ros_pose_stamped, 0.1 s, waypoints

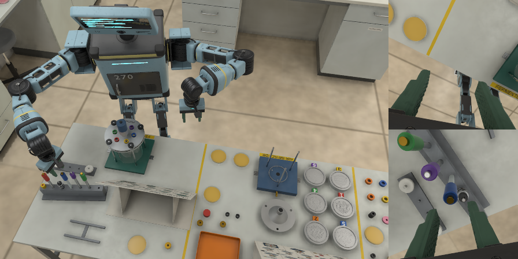R 561 -338 241, 0 0 -100, 89 -46 0, 38. L 387 279 339, 0 0 -100, 1 -100 0, 60. Base. Camera 1319 226 1539, -59 4 -81, 7 100 0
right_pose: {position: {x: 0.5607, y: -0.3384, z: 0.2406}, orientation: {x: -0.855, y: -0.519, z: -0.001, w: 0.001}}
right_gripper: {position: 0.0377}
left_pose: {position: {x: 0.3875, y: 0.2792, z: 0.3392}, orientation: {x: 1.000, y: 0.003, z: 0.001, w: 0.002}}
left_gripper: {position: 0.0601}
base: {forward: 0.0000, left: 0.0000, turn_left: 0.000}

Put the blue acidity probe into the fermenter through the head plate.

right_pose: {position: {x: 0.5663, y: -0.3288, z: 0.2306}, orientation: {x: -0.856, y: -0.517, z: 0.002, w: -0.001}}
left_pose: {position: {x: 0.3865, y: 0.2800, z: 0.3394}, orientation: {x: 1.000, y: 0.002, z: 0.000, w: 0.001}}
base: {forward: 0.0001, left: 0.0002, turn_left: 0.000}
